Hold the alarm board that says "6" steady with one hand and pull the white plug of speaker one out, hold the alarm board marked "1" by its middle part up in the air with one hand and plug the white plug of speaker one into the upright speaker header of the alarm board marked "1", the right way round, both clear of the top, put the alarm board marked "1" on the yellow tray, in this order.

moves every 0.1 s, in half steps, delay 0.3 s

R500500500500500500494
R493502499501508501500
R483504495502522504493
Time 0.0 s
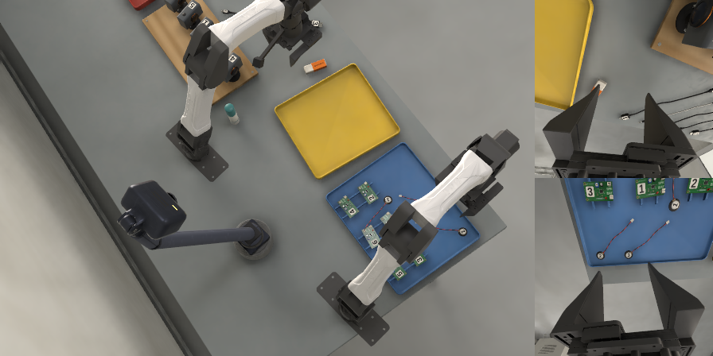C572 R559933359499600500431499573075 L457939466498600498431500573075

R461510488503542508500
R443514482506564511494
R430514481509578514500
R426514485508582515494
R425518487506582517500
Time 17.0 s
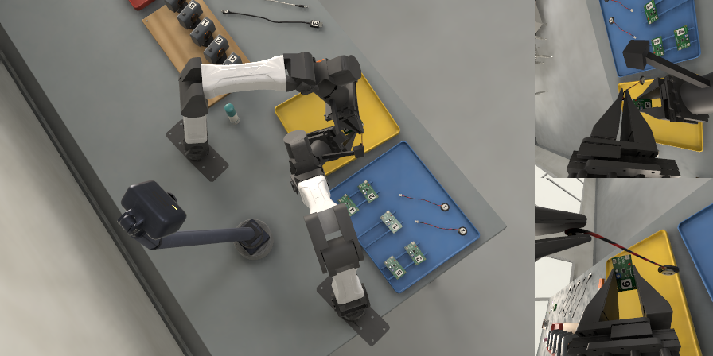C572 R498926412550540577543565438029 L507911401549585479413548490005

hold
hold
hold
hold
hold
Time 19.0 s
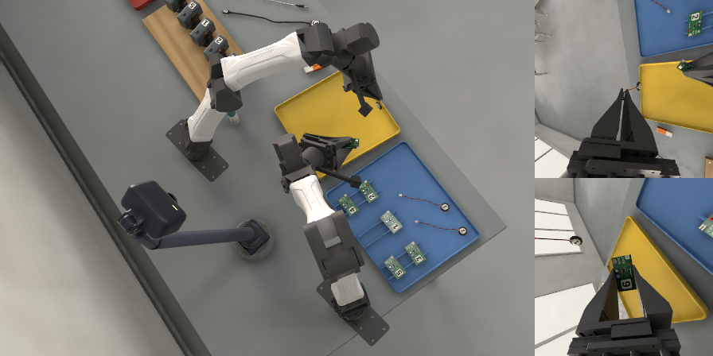C572 R495932401550552570488584446029 L519901418549587492414548484005

R521512457523554563500
R520510456523556560500
R519510457521558559500
R517508461520560557500
R517508461519562559500
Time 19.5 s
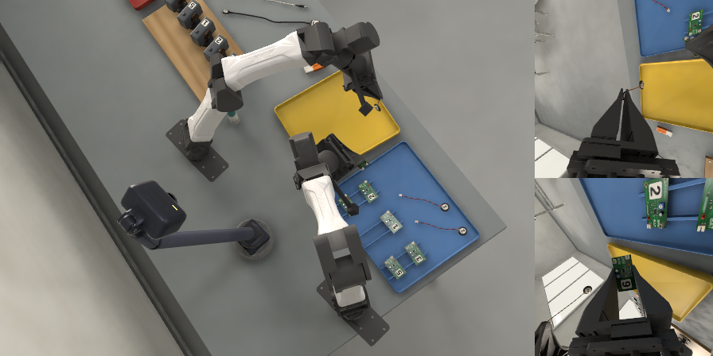C572 R501936391547565560430569480029 L519901418549587492414548484005

R517508461517562558500
R516508460517562558500
R514508459516564553500
R514512456511564552500
R513514454510566551500
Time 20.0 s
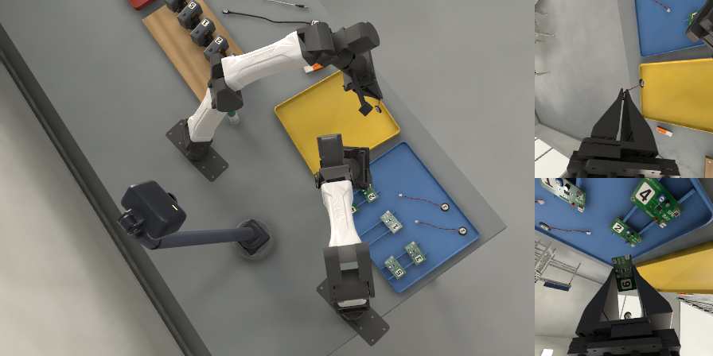C572 R505939381540577549409528530029 L519900418549587492414548484005

R511514456510568551500
R510514454510568551500
R511514456510568551500
R510514454508568549500
R509514456506570549500
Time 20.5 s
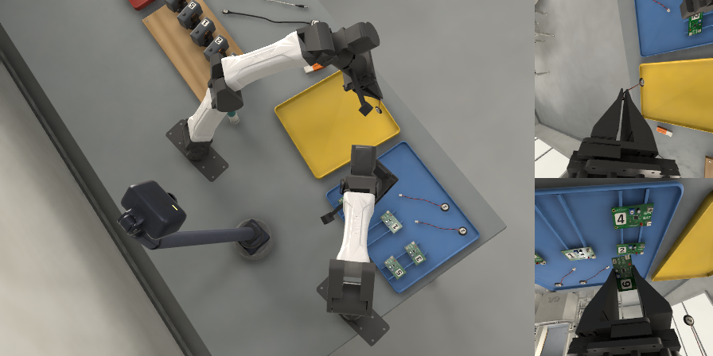C572 R508942372529587539435488575029 L519900418549587492414548484005

R507516457506570549500
R507516460507572548500
R505518460506572547500
R503520462504570545500
R505522460506572547500
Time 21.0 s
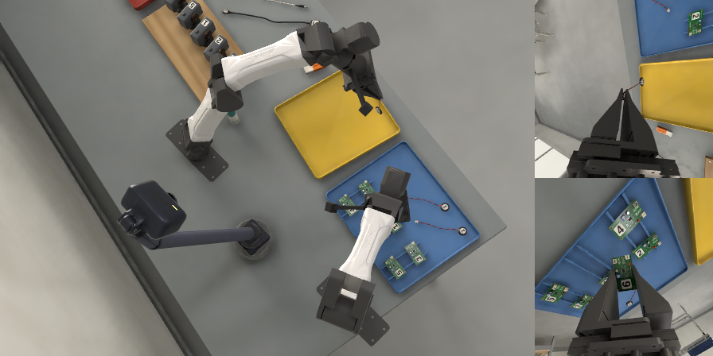C572 R511945362513593534495467594029 L519900418549587492414548484005

R506520459506572547500
R505520460504574545500
R502520463504570542500
R501522470504560537500
R502526477504548528500
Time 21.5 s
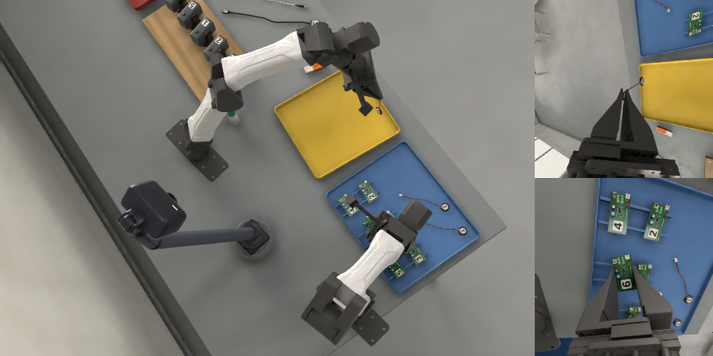C572 R512949352497594535559474576029 L519900418549587492414548484005

R504532490503528517500
R504532498
R503524503
R503514503
R503516497
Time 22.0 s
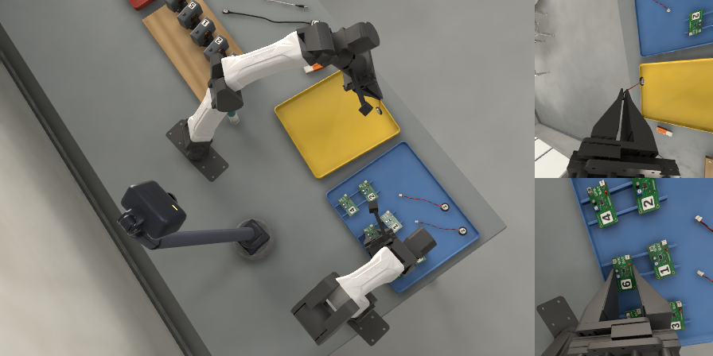C572 R512956346489592539587490548029 L519900418549587492414548484005

hold
hold
hold
R500516492493504502511
hold
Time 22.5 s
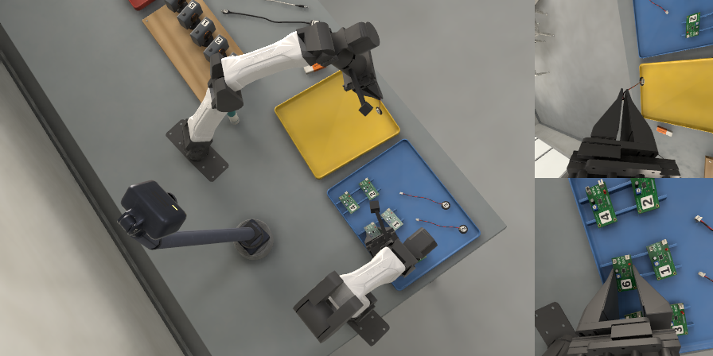C572 R513956347489590542587488548029 L519900418549587492414548484005

hold
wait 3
R501506490
R500494489494504500508
R504476493494500500500
R517460502494494497500
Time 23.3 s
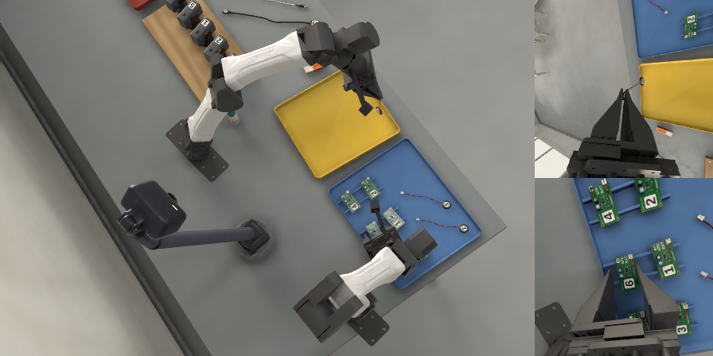C572 R513956347489590542587489548040 L519900418549587492414548484005

R545458526496480496500
R561466544496470496500
R555482538496474499500
R533490520497484500500
R510494504497492500500
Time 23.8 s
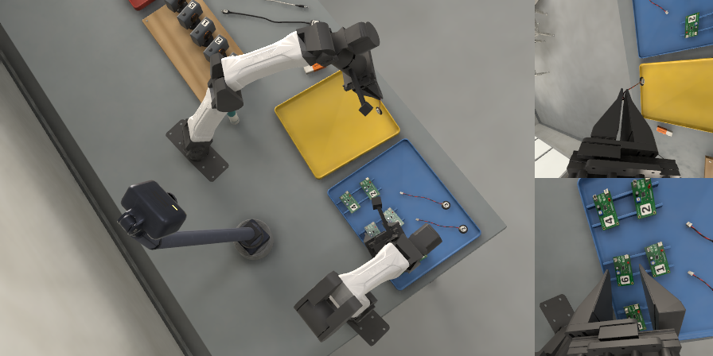C572 R515950349487591539584489553048 L519900418549587492414548484005

hold
hold
R497502494
hold
hold
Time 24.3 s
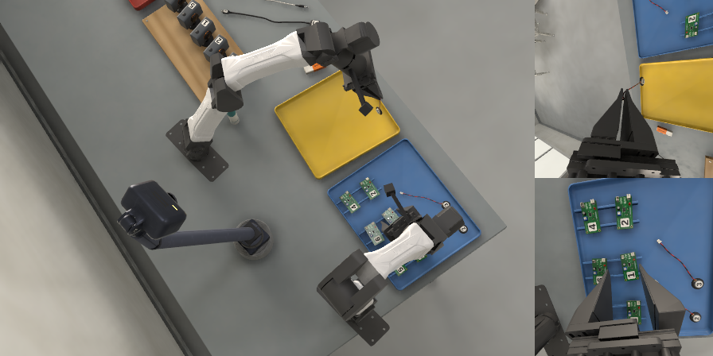C572 R523947355484592537576487563048 L519900418549587493414548484005

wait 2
R499508499497500503497
R500514503496500504500
R506528508496502504500
R509540514496502502500
R507544513497502500500
R503540508497502500495
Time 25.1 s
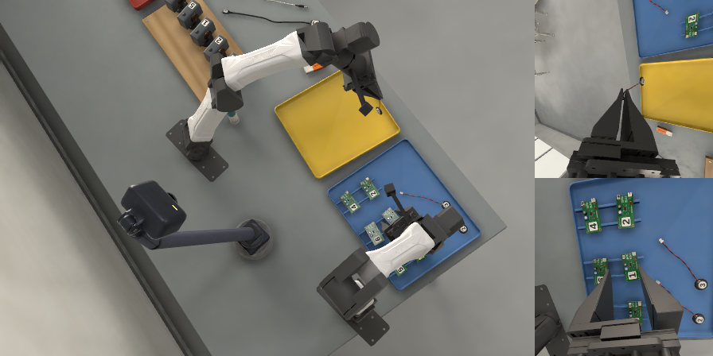C572 R523949355483592536577490563045 L519900418549587493414548484005

R500528503
R497516500499500501500
R499508499
hold
hold
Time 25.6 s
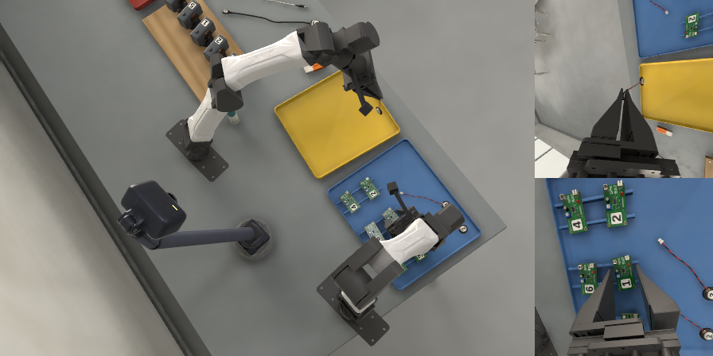C572 R525957357483592535578491562040 L519900418549587493414548484005

hold
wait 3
R497504500499500501460
hold
hold
hold
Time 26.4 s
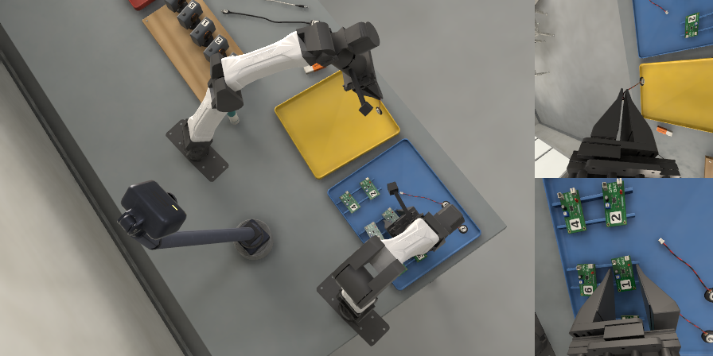C572 R525957357483592535578491562040 L519900418549587493414548484005

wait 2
R497498497
R499490499499498501500
R494476503498490496500
R496464510500480486500
R498462517499462472500
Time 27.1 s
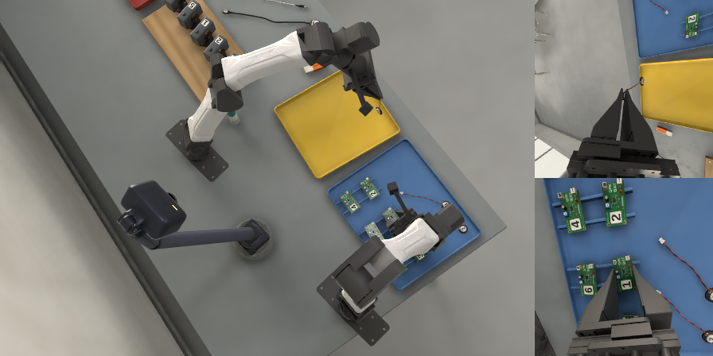C572 R525957357482592534578492562029 L519900418549587493414548484005

R494470524499446460500
R491474530497434453500
R491474530497432451500
R492474531496430449500
R492474531496430449500
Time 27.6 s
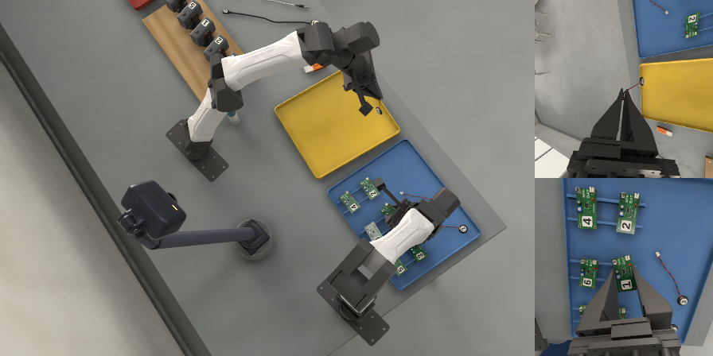C572 R523951361491595529556480581029 L519900418549587493414548484005

R491474533496430449500
R491474533496430449500
R490474534496430449500
R490474537494430448500
R488472539493430449500
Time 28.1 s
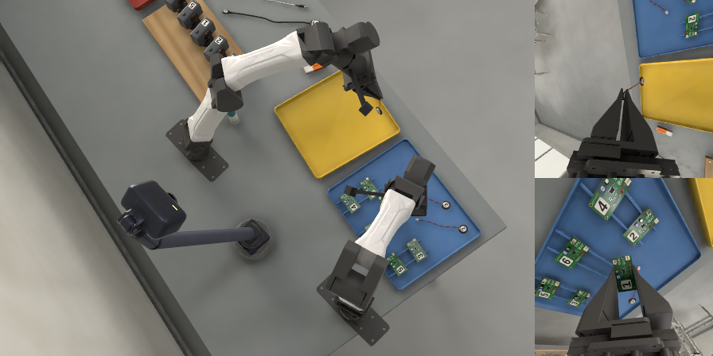C572 R521946368515595526494474596029 L519900418549587493414548484005

R488472539491432448500
R487476537490432447500
R484478537487434447500
R484476540487434447500
R484472540486436445500
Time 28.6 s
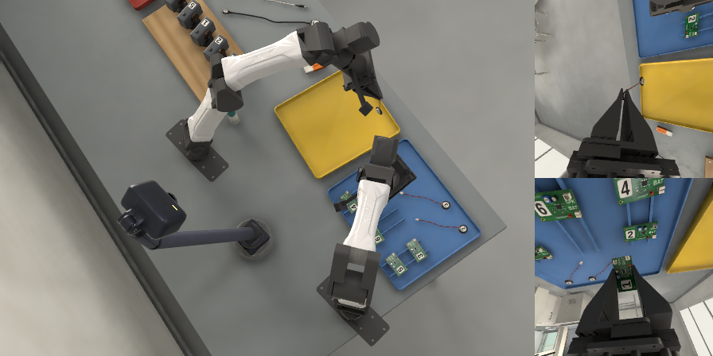C572 R518941376536587534436496577029 L519900418549587493414548484005

R483472539484438444500
R480472539483438442500
R480472539481440441500
R478470537481442441500
R477472536478444438500
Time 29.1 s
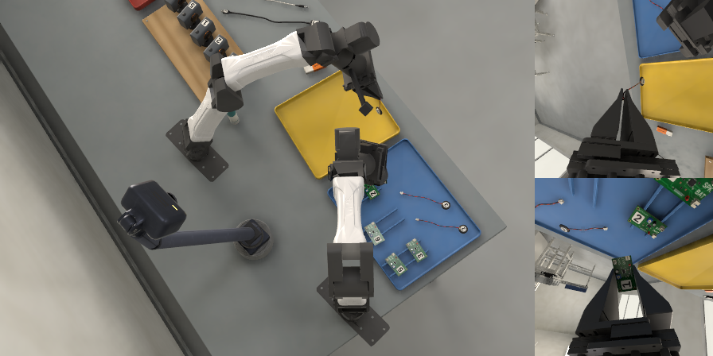C572 R514935384550573547414538534029 L519900418549587493414548484005

R477472536476446438500
R476472537474448437500
R474470539474450437500
R474470539474452434500
R476470540473454433500
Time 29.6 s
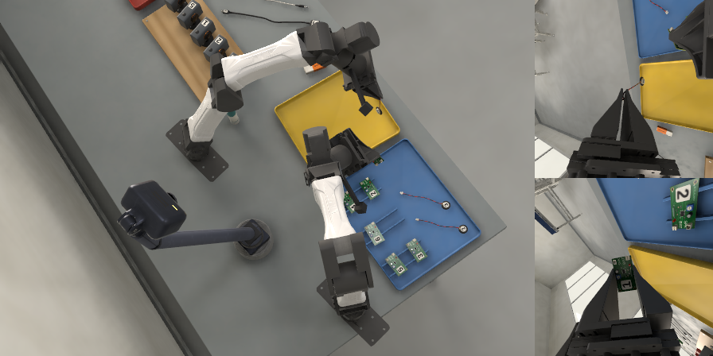C572 R509928393557555561438578487029 L519900418549587493414548484005

R476474543471456434500
R474474547470458433500
R475476550468460434500
R476476549468462437500 L500504500
R483484536477472454500 L494510492501500501500
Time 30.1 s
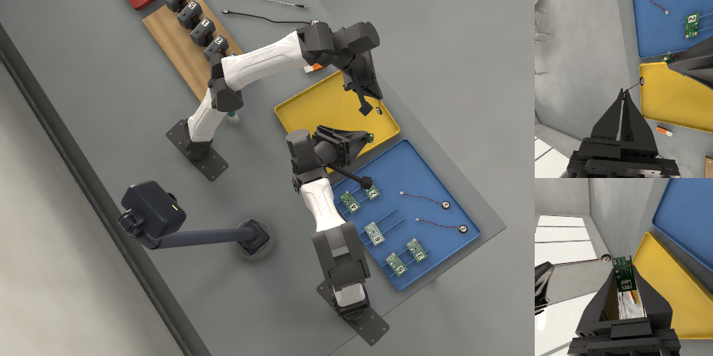C572 R504921402557540572497589454029 L519900418549587493414548484005

R485494519487484474500 L485516483502500504500
R490502507 L474526467502502507500
L468528453
L465532453500502503500
L464530463501502501500
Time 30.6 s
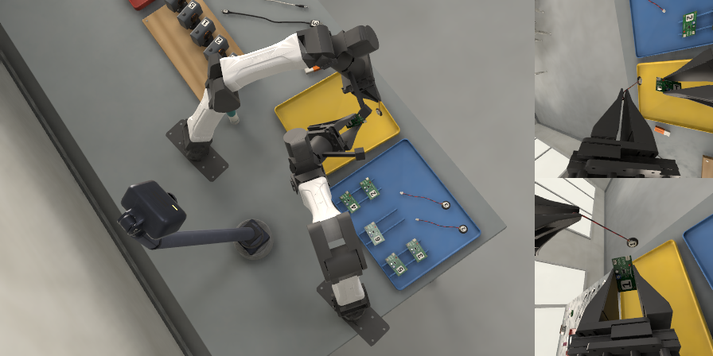C572 R500916411554532578540572443029 L517903416547588493413546484005

L465534478501504499500
L466536487503504497500
L476530494503504497500
L483518498501502496500
L491508497
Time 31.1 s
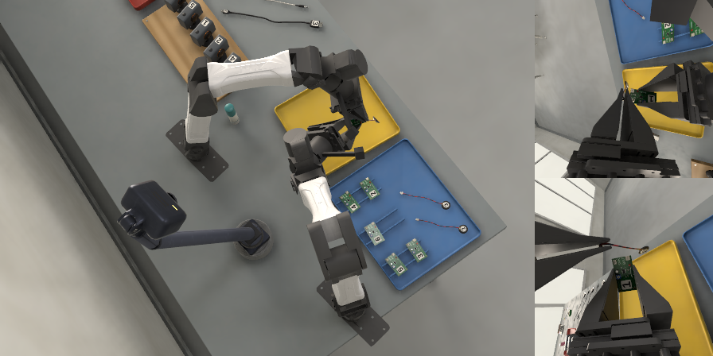C572 R500916411554532578540572443029 L510911408546588492412545487005

hold
hold
hold
hold
hold
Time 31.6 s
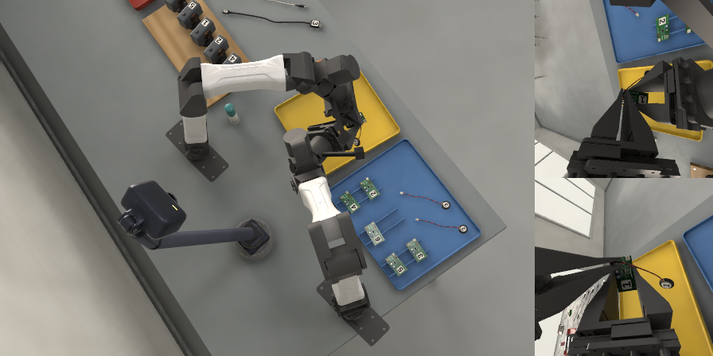C572 R500916411554532578540572443029 L507915407547588492412546488005

hold
R497498494501502496500
R497492489501506493500
R497492489501506493500
hold
